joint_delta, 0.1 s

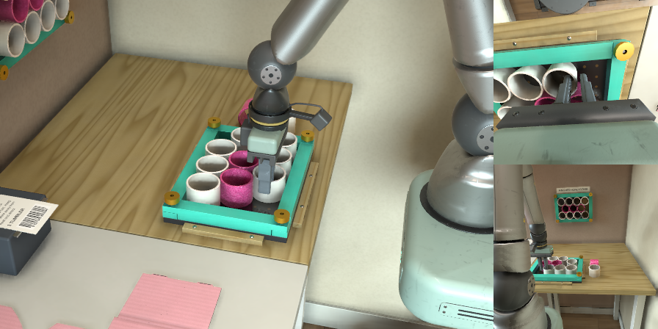R joints -3 14 4 135 -2 31 9, 384 42 54, 0 0 -100, 0 100 0, 16. Torso joints 477. Camera 203 1015 747, 18 -81 -55, -97 -23 3

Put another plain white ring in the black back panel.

R500495500499501505499500
